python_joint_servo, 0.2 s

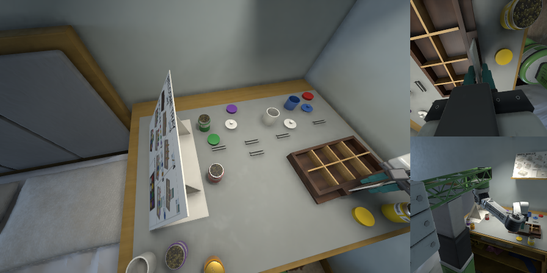R joints 124 79 -104 136 72 -89 100, 498 -339 102, 0 0 -100, -100 -7 0, 18. Torso joints 427. Base. Head -12 58. Camera 510 181 534, 52 -11 -85, -21 -98 0
arm.servo_j([2.173, 1.370, -1.821, 2.382, 1.252, -1.549, 1.744])
arm.gripper.move(0.018)
torso.move(0.427)
base.move(0.000, 0.000, 0.000)
head.move(-0.208, 1.012)

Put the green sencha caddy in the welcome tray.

arm.servo_j([2.161, 1.404, -1.753, 2.407, 1.323, -1.575, 1.762])
torso.move(0.438)
